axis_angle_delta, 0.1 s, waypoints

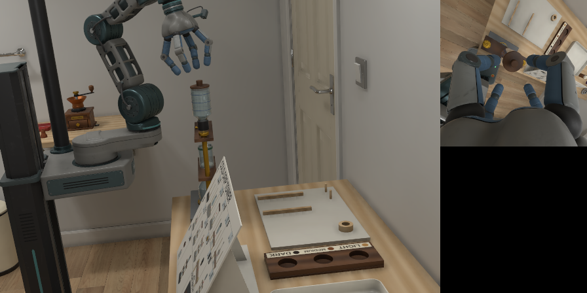R 384 -125 471, 19 -16 -97, -41 -91 7, 75, tips 0 -47 157, 47 0 158, 0 47 158, -47 0 157. Base. Camera 177 -1686 692, 16 94 -29, 98 -20 -8

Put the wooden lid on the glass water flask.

position: -7.6 3.0 2.5; rotation: -0.25 -0.96 0.10 10.0; gripper: 7.6; thumb: 0.0 0.0 0.0; index: 0.1 0.0 0.0; middle: 0.0 0.1 0.0; ring: -0.1 0.0 0.1
base: 0.0 0.0 0.0
